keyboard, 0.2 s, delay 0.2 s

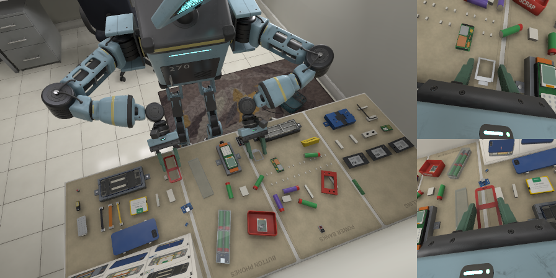R -162 779 360, 27 58 -77, -94 -1 -34, 46. L 182 853 447, 24 67 -70, -95 0 -32, 52. Camera 869, -3 85 52, 100 3 0

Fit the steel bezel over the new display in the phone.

R> x9 L> x40
